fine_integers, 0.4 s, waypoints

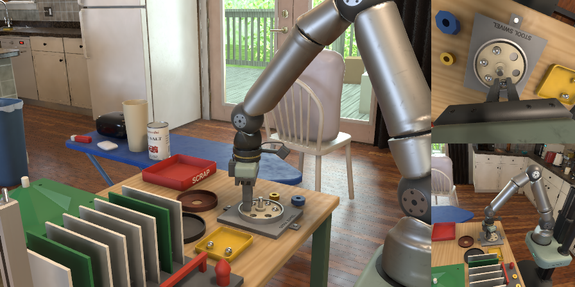R 454 -54 38, 0 0 -100, -40 92 0, 15. Base. Camera -58 817 533, 54 -78 -32, -83 -56 -2
45373,-5392,3773,6430,-30750,55,1465,0,0,0

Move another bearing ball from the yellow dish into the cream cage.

45372,-5369,3791,6431,-30751,54,2965,0,-5,-1
